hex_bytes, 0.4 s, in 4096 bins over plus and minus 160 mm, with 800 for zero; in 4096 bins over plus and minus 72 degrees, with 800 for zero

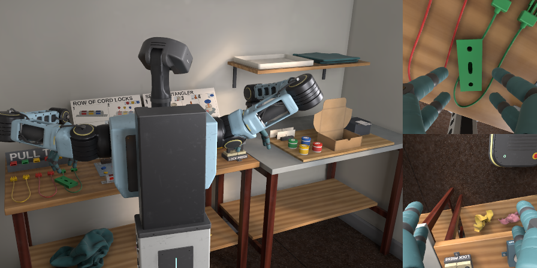R 210 571 1475, 0 100 0, -97 0 -25, 112, tips 19 -66 131, 19 66 131, -19 66 131, -19 -66 131. L -564 682 1498, 0 100 0, 65 0 76, 53, tips 19 35 131, 19 -34 131, -19 -34 131, -19 34 131. Base. Camera 1540, 0 33 94, 100 -1 0

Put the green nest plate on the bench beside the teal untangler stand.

80080080080080080000080080080080080080080080080080080080080080083F7FD8007F9860800800800800800800800800800800800800800800800
